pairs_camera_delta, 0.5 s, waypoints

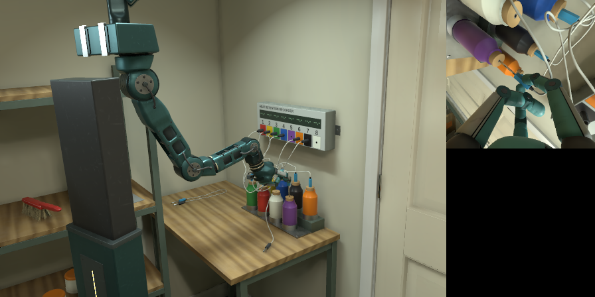R 261 137 1573, 81 35 46, 40 -91 -1, 19, tips 0 29 106, 10 6 152, -11 6 152. Base. Camera 755, -5 -97 -25

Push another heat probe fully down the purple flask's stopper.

position x=+3 y=+12 z=+3 rotation rx=-0.1 ry=-0.1 rz=+0.4 grip=-4 thumb thumb_x=+0 thumb_y=+0 thumb_z=+1 index index_x=-18 index_y=-10 index_z=-12 middle middle_x=+19 middle_y=-11 middle_z=-12 | base forward=+0 left=+0 turn_left=+0.0
